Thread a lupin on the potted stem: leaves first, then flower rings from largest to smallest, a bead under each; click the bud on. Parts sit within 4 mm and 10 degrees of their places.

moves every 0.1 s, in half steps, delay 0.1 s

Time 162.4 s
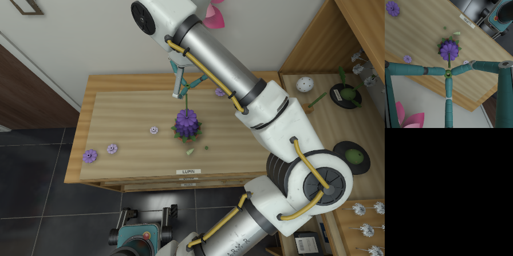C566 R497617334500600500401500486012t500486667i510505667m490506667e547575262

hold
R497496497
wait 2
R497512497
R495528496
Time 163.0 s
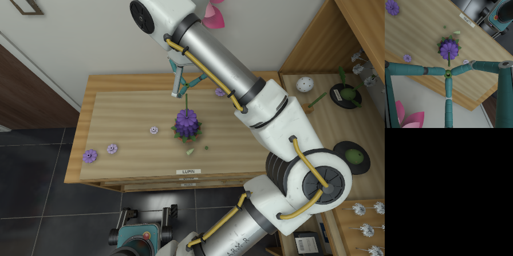C566 R497617334500600500401500485012t500486667i510505667m490506668e546575262

R495544496
R495548496
R497540497
R497532497
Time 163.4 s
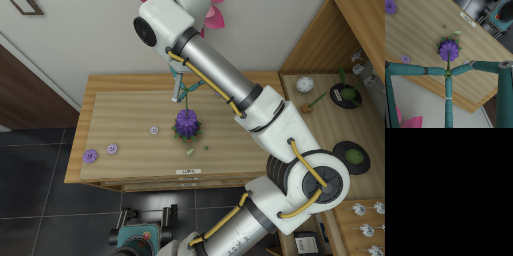C566 R497625334500600500401500485012t500486667i510505667m490506668e548578262

R497530497
R497538497e509516497
R499558497e514524496
R499576497e516530497
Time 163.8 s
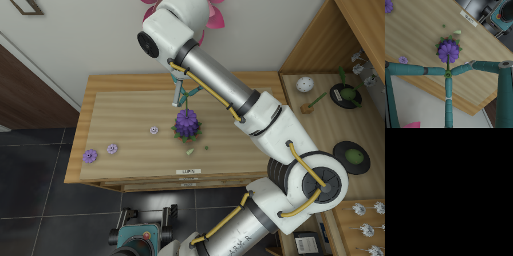C566 R497631334500600500401500486012t500486667i510505667m490506668e550580262

R497590497t500502500i498499500m502498499e517538499
R497596497e517540499
R497584497e515536499
R499564497
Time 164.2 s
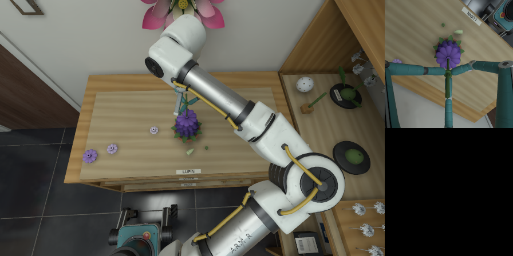C566 R496646334500600500401500485012t500486667i510506668m490505667e552586262

R499538497
hold
hold
hold
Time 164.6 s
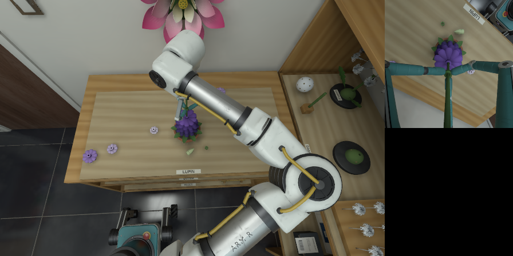C566 R497651334500600500401500485012t500486667i510506668m490505668e553588262

hold
R497484497t500501499i499499499m501499499
R497468497t500499500i499500500m501500500
R496440499i501501500m499501500
R496416499t500498500i502501500m498501500
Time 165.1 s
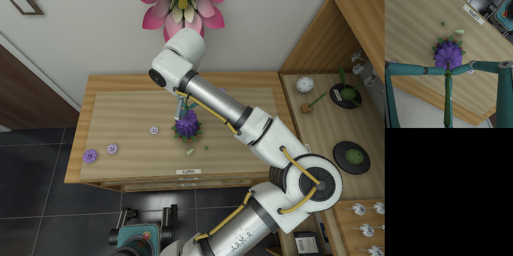C566 R496648334500600500401500486013t500485667i510506668m490505668e553587261

R499390497t500498500i503501500m497501500e482460502
R499376497t500497500i503501500m497501500e478454503
R501380496t500496500i505503500m495504500e477450501
R507396498
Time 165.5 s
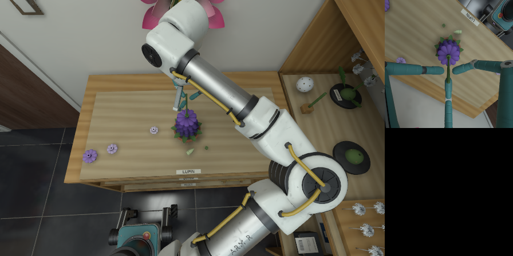C566 R497632334500600500401500486019t500482668i513507668m487507668e551582262

R532424500t500499500
R561448501
R592480501
R617502503
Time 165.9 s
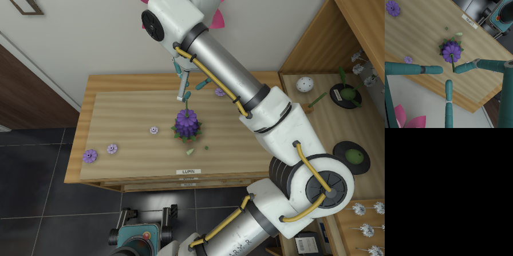C566 R504620334500600500401500485026t500480667i517509668m483510668e550578260

R629524505e541540467
R633538505e539538467
R629554505
R623566503
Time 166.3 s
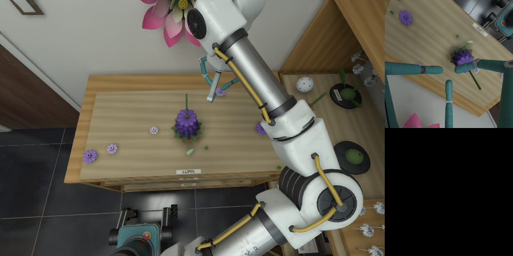C566 R526625336499600500401499485026t500480667i517509668m483510668e556584254

R615578503
R611586503
R604592503
R602596503e522544478
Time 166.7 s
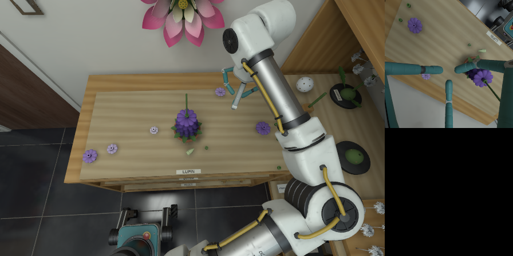C566 R542637337499600500401499485026t500480667i517509668m483510668e560590251

R598600503e518538483
R596602503e515536486
R594604502e512536489
R592606501e510534495
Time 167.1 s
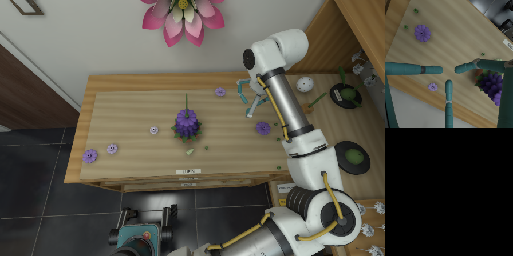C566 R560656338499600500401499485026t500480667i517509668m483510668e564598247

R590608501
R590608503
R588610502
R585610503
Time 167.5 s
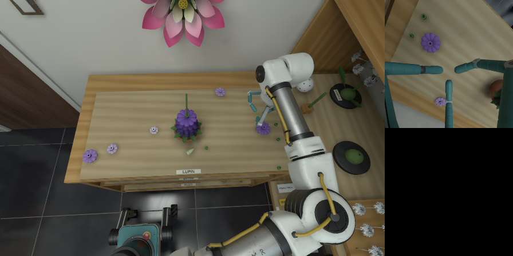C566 R575674339499600500401499485026t500480667i517509668m483510668e565603247

R582606502
R573596501
R559578501
R544558500e485516531
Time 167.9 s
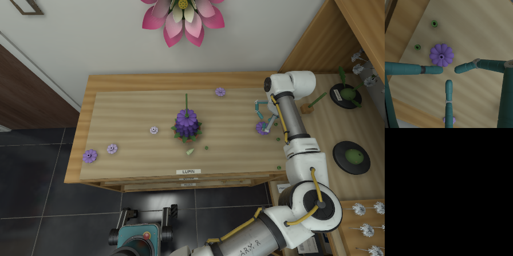C566 R588691340499600500401499485026t500480667i517509668m483510668e564608250

R526534498
hold
hold
hold
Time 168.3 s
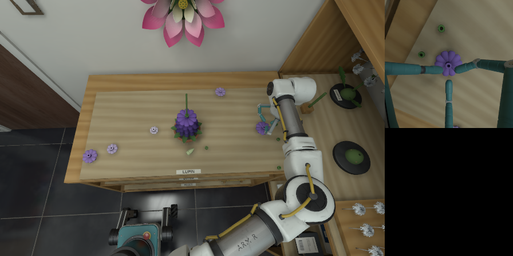C566 R592696340500600500401500485026t500480667i517509668m483510668e563609252

hold
R496508499
R496522499
R496542499
R496552499
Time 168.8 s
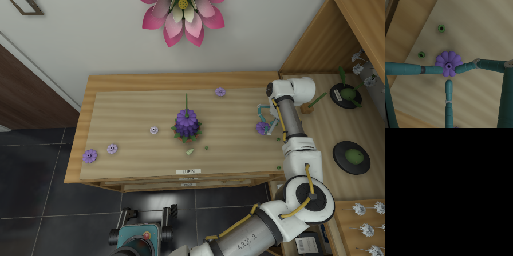C566 R592697340500600500401500485026t500480667i517509668m483510668e563609252

R497552497
R497542497
R497526497
hold
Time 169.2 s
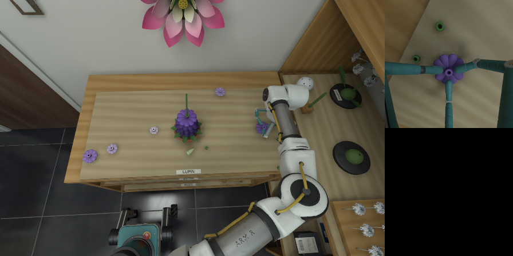C566 R592706340500600500401500485026t500480667i517509668m483510668e562613254

hold
Rt500499501
hold
Ri501501500
Rt500504501i496498500m504497500
hold
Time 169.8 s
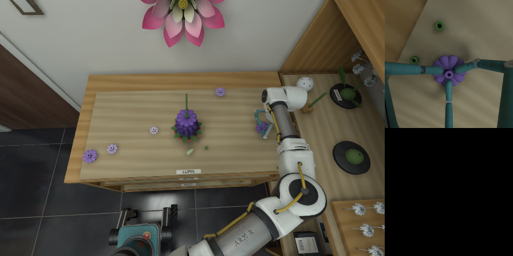C566 R592707340500600500401500486026t500481667i517510667m483510668e562613254

Rt500504501m504497500
Rt500504501i496498500m504498500
Rt500504501i496498500m504498500
Rt500499501i496498500m504498500
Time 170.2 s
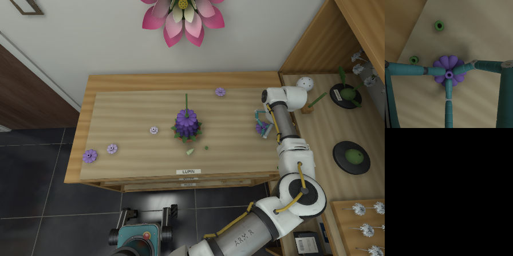C566 R592707340500600500401500486014t500487667i512507667m488507667e562613254

Rt500500499i499499499m502499499
Rt500501499i498498498m503499498
R497492497i498499498m502499498
R497476497
R492452497
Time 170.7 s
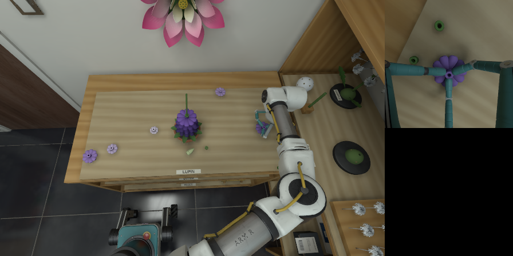C566 R592707340500600500401500485013t500487667i512507667m489506667e562613254

R484422497e502472494
R468398496
R449380494
R433372492
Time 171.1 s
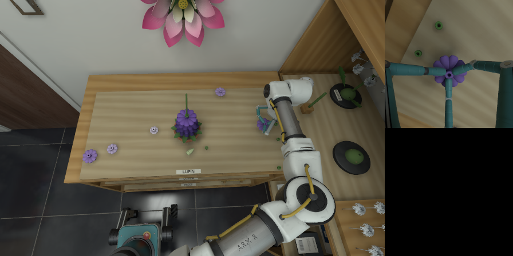C566 R588693340500600500401500485013t500487667i512507667m489506667e564608250

R420370492
R416372493
R411374493
R408376492
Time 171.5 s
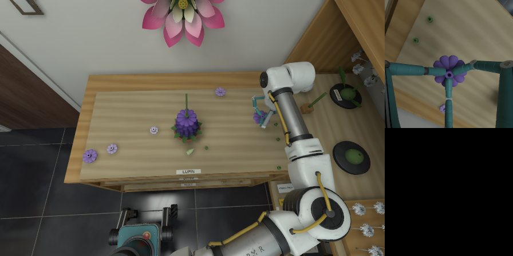C566 R575673340500600501401500486013t500487667i512507667m489506667e565604246

R406378492e489460507
R402380490
R398386491
R391392491
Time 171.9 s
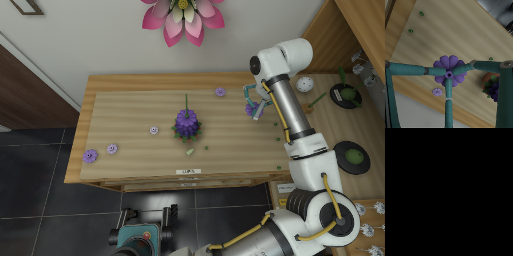C566 R562656339500600501401500486013t500487667i512507667m489506667e565599246

R387398492
R380404492
R375410490e473456529
R371416488e471454530
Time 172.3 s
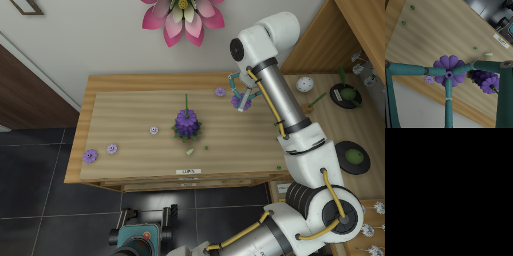C566 R544640337500600501401500486013t500487667i512507667m489506667e562593249

R369422488e466448533
R367426489
R365432488
R364438490
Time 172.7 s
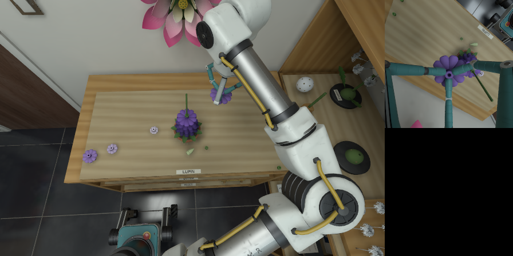C566 R520626336500600500401501486013t500487667i512507667m489506667e555583256

R368446490e456458538
R383456490e457460534
R406464492
R435476493
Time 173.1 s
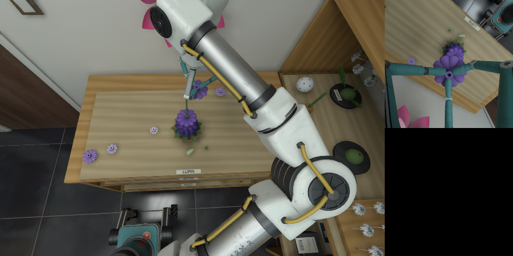C566 R501619334501600500401501486013t500487667i512507667m489506667e548576261

R463486496
hold
Rt500503498i498498499m501499499
hold
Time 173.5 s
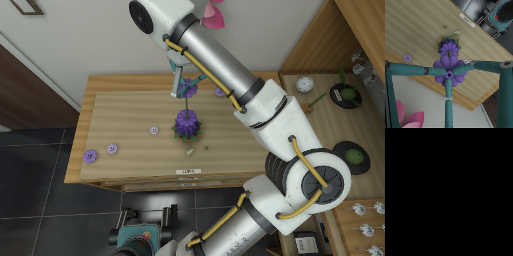C566 R497617334500600500401500486013t500487667i512507667m489506667e546574262

hold
R499512496501500498500
R499526496500500494500
R499534496
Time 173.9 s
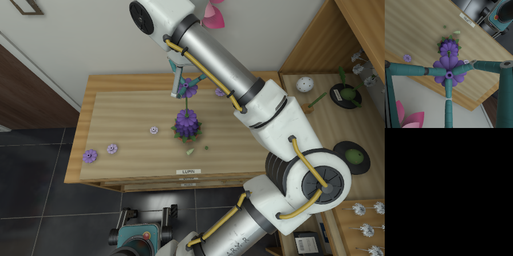C566 R497619334501600500401501486013t500488666i512507667m489506667e546575262

R499532497500500494500
R497528497
R497526497
R497530497
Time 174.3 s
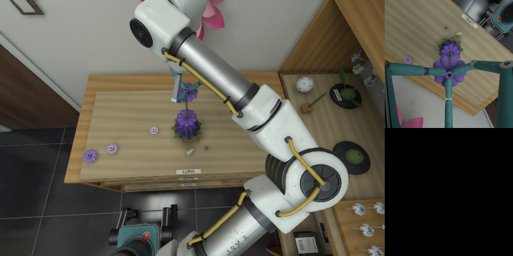C566 R497624334503600500401503485013t500488666i512507667m489506667e547577263

R499532497
R499524497e507510498
Rt500501500m502499499
hold
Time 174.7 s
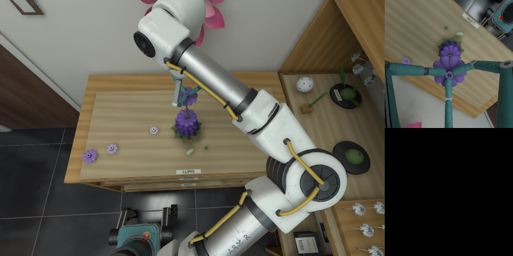C566 R497629334504600500401503486013t500488666i512507667m489506667e548579263

hold
hold
R497512497
R497530497
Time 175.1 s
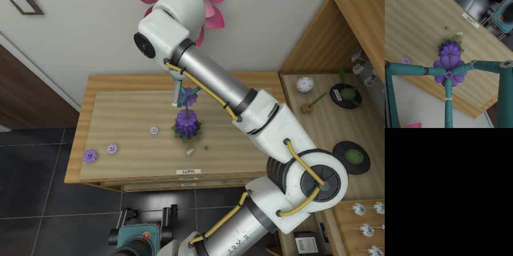C566 R497629334503600500401503486013t500487667i512506667m489506667e548579262

R499554497
R498572499
R498584499e518536498
R497586497e515534499
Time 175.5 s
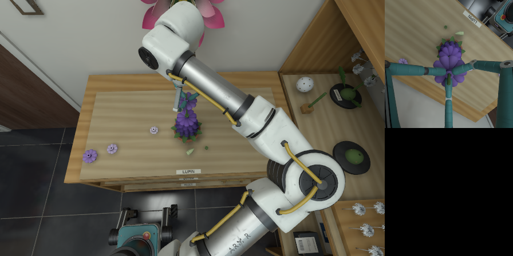C566 R497640334504600500401503486013t500487667i512506667m489506667e550583263

R497574497502498501500e514528496
R497560497
R499536497
hold
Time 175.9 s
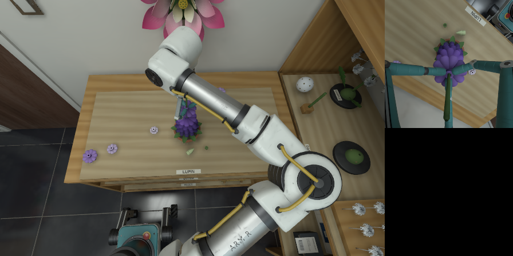C566 R497650334503600500401503485013t500487667i512506667m489506667e552586262

hold
hold
hold
R496486499i498499499m501500500
R496472499t500501500i499500500
